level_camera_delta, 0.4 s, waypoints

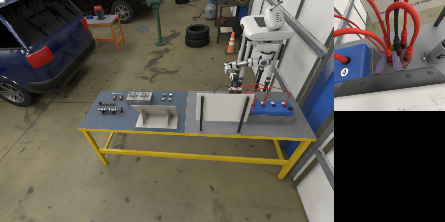R 536 1181 1304, -11 57 -81, -99 -1 13, 16. Base. Camera 1356, -7 69 72, 100 10 0

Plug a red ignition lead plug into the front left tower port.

R500514497509500498484
